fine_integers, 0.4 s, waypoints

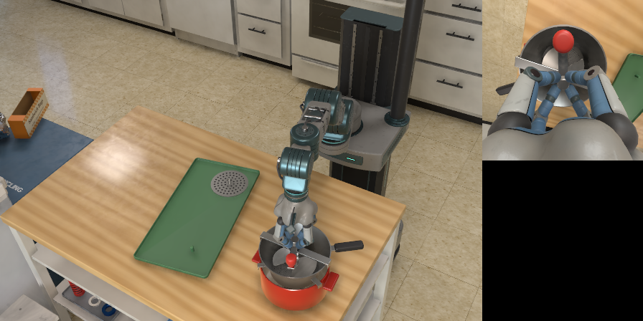R 703 165 200, 6 1 -100, -39 -92 -4, 18, tips 0 -17 157, 19 0 157, 0 19 157, -18 0 157. Base. Camera 1554 633 1359, -60 -44 -67, -54 84 -6
70338,16535,20012,-30510,6290,-823,1782,0,-1749,15700,1895,0,15679,0,1933,15672,-1827,0,15663,0,0,0

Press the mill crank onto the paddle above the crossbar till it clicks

70284,16462,19589,-30510,6288,-824,328,-100,-549,15000,143,0,14739,-400,33,14672,-610,0,15052,18,1,-2
